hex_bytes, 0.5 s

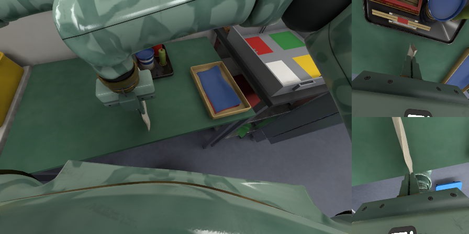R -105 301 167, 0 100 0, 97 1 26, 2. L -155 301 353, 0 100 -1, 96 0 28, 2. Base. Head 6 64. Camera 439, 0 90 43, 100 0 0

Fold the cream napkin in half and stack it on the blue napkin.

800800800800800800FCC800800800800800800FDD9EA34E7FC800800
